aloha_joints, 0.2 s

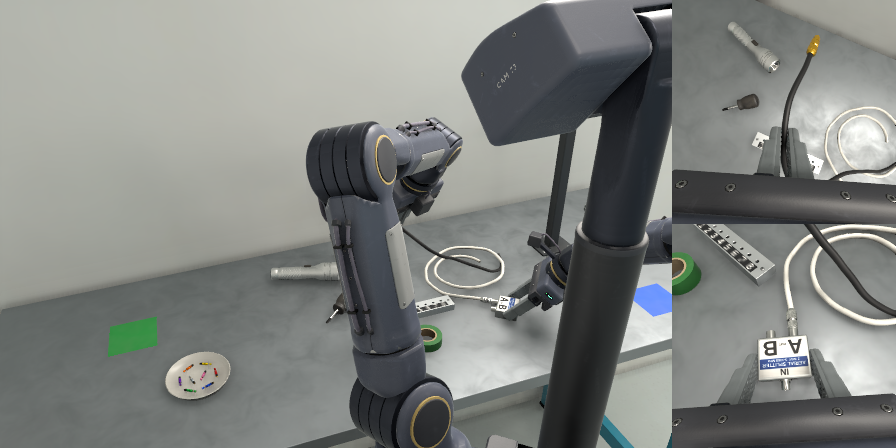R joints -17 61 3 74 26 42 89, 553 113 20, -1 64 -76, 100 1 0, 54. L joints -27 12 -27 97 -44 63 75, 480 346 226, 25 40 -88, 86 -52 1, 6. Torso joints 491. Camera -459 33 802, 78 37 -50, 40 -92 -6
[-0.479, 0.213, -0.474, 1.685, -0.760, 1.100, 1.311, 0.06, -0.290, 1.071, 0.045, 1.283, 0.449, 0.737, 1.546, 0.49, 0.491]

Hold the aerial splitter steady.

[-0.467, 0.150, -0.479, 1.643, -0.756, 1.160, 1.229, 0.00, -0.289, 1.070, 0.045, 1.285, 0.450, 0.733, 1.545, 0.40, 0.491]
